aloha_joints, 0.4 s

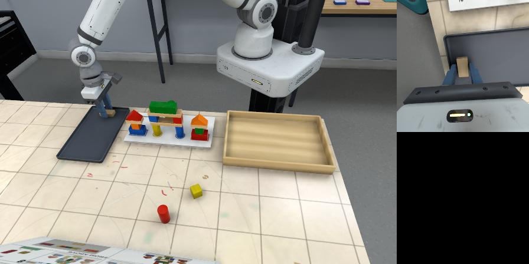R joints 19 50 87 0 43 34, 635 -200 21, -1 0 -100, 80 61 -1, 31. Torso joints 438. Base. Camera 847 527 566, -47 -53 -71, -72 70 -4
[0.333, 0.865, 1.523, -0.006, 0.759, 0.591, 0.28, 0.438, 0.000, 0.000, 0.000]

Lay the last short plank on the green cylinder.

[0.333, 0.871, 1.519, -0.006, 0.756, 0.591, 0.00, 0.437, 0.000, 0.000, 0.000]
